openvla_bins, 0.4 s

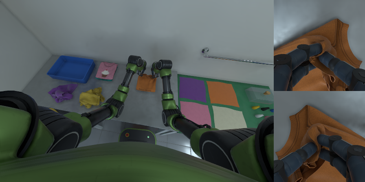R 156 -140 869, -2 42 91, 39 84 -38, 0, tips 0 -12 145, 12 5 147, -12 4 146. L 43 -159 878, 4 43 90, 69 -66 29, 0, tips 0 8 145, 12 -5 147, -12 -4 146. Base. Head 5 62. Camera 784, 0 -47 -88

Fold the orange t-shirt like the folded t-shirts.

130 129 148 128 129 130 0 128 128 128 128 128 128 128 128 128 130 129 148 126 126 125 0 128 128 128 128 128 128 128 128 128 128 128 128 128 128
